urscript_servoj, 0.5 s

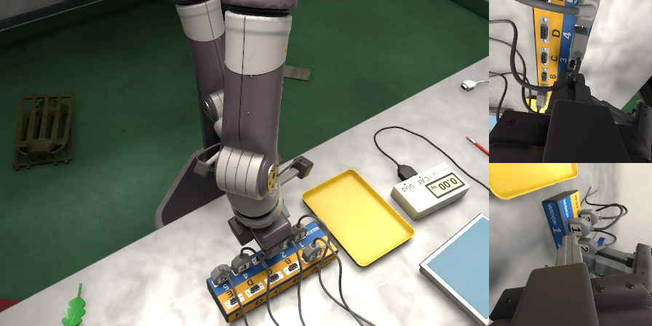R joints -58 72 42 47 8 -41 -93, 397 305 861, 54 68 -50, 32 39 86, 0. L joints 12 58 32 65 -16 33 -37, 462 309 867, -14 12 -98, -62 -78 0, 14. Torso joints 840. Camera 800 400 1486, -60 -24 -76, -36 93 -1
servoj([-1.0053, 1.2492, 0.7326, 0.8247, 0.1355, -0.7137, -1.6164]) # right
rq_move(255) # right
servoj([0.2083, 1.0048, 0.5511, 1.1371, -0.2751, 0.5824, -0.6386]) # left
rq_move(218) # left
set_torso([0.840])

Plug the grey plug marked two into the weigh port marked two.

servoj([-1.0040, 1.2542, 0.7281, 0.8203, 0.1340, -0.7082, -1.6159]) # right
servoj([0.2127, 1.0545, 0.5429, 1.1008, -0.2765, 0.5772, -0.6408]) # left
rq_move(255) # left
